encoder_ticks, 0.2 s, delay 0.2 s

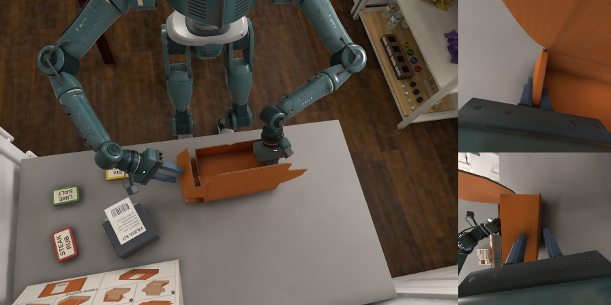R joints 49 53 -63 82 122 -52 -10, 523 -186 72, 20 81 -56, 28 -59 -76, 35. L joints 62 32 -85 97 32 -71 75, 549 123 28, 57 3 -82, 4 -100 -1, 9. Torso joints 418. Base. Camera 850 -157 1035, -36 14 -92, 17 98 8
2610,2646,1326,2978,3441,1458,1935,35,2753,2418,1075,3152,2407,1237,2903,9,418,0,0,2048

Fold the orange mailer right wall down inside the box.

2675,2629,1268,3048,3308,1525,2087,35,2747,2415,1071,3148,2390,1244,2911,0,417,0,0,2048
